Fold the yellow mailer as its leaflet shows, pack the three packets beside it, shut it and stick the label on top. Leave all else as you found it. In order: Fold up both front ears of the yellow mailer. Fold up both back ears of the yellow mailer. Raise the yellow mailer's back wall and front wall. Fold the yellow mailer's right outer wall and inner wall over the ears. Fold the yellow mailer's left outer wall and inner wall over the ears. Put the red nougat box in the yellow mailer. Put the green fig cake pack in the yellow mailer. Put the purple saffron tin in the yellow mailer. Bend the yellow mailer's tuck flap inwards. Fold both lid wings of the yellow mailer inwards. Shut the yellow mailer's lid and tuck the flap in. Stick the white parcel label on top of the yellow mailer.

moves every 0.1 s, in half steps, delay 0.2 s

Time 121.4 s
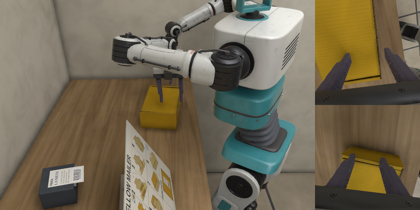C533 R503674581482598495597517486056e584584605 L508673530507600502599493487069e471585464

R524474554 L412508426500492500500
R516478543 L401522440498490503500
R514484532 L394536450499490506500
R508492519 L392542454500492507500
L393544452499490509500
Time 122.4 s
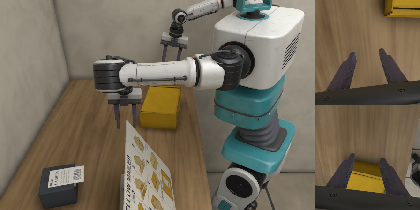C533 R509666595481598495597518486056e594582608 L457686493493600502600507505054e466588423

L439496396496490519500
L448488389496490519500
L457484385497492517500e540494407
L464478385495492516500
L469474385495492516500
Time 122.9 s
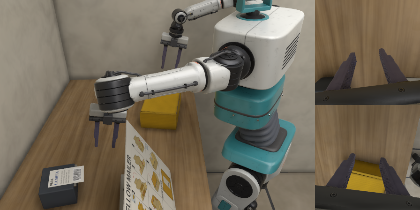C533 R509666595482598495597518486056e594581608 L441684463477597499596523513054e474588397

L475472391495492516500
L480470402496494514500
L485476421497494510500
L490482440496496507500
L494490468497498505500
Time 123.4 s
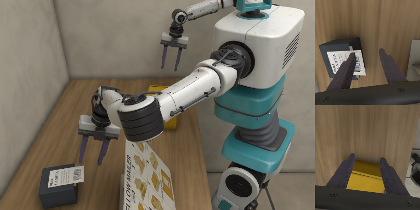C533 R510666595482598495597518486056e594581608 L435676435465593494592536519054e491591375

L496498491
hold
hold
L488518497
L474536493
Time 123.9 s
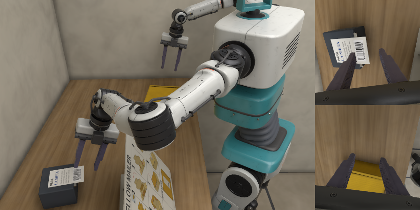C533 R509666595482598496597518485056e594581608 L434675431463593493591538519054e494591373

L469536493
L468528495
L470514496
L473502495
L483492497
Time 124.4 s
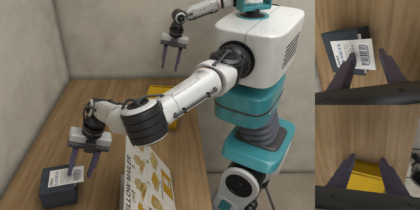C533 R509666595482598496597518486056e594581608 L426683429463593492591538519054e489591377

L494486499
L494482499
L494482499
L494482499
L494484499
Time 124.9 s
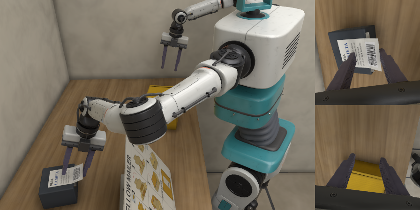C533 R509666595482598496597518486056e594581608 L423680428463593492591538519054e489591377

L496492500
hold
hold
L500500500500500500460
L500500500500500500460
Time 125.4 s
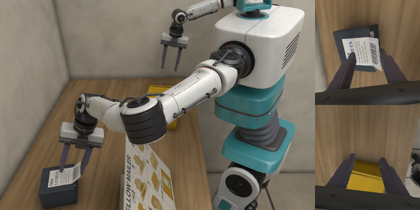C533 R509666595482598496597518486056e594581608 L422677428463593492591538519054e490591377

L500500500500500500460
L500500500500500500460
L500500500500500500470
hold
hold
L492500498
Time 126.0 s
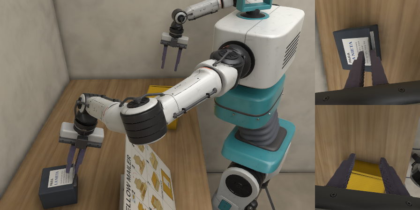C533 R509666595482598496597518486056e594581608 L422677428463593492591538519008e490591377

L498498499
L497478498
L489458498
L481452496
L475450494
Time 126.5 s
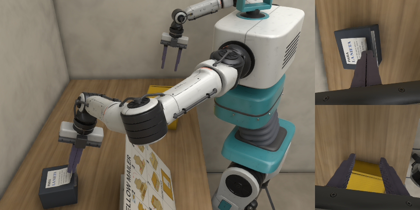C533 R509666595482598496597518486056e594581608 L421674428463593492591538519000e490590376

L477450495
L480448498
L487442499
L493440500
L498462499
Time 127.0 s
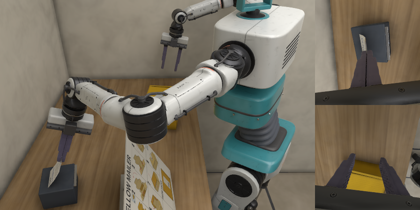C533 R509666595482598496597518486056e594581608 L416661427463593493591538519000e490589376

hold
hold
hold
hold
L526484542500504500500
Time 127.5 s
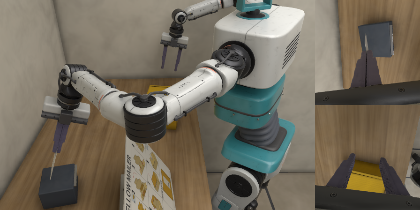C533 R509666595482598496597518486056e594581608 L415653427463593492591538519000e490589376

L554468581500506500500
L567458599500508500500
L569460602500508500500e466472540
L568464604500510500500
L567464606499510497500
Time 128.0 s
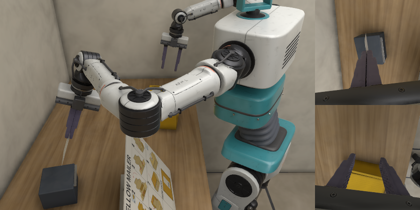C533 R510666595482598496597518486056e594581608 L427646444462592494591538514000e484585382

L569468607499510497500
L568472609501510498500
L567476610501510498500e463458592
L567480610501510498500e470456601
L566484612500510500500e475464607
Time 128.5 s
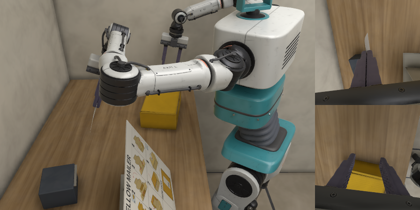C533 R509666595482598496597518486056e594581608 L445637474462593497592538506000e472574404

L566490612500512500500e483472613
L567500613501512498500e493476617
L567508613503510499500
L567516610503510499500
L567524610501510498500
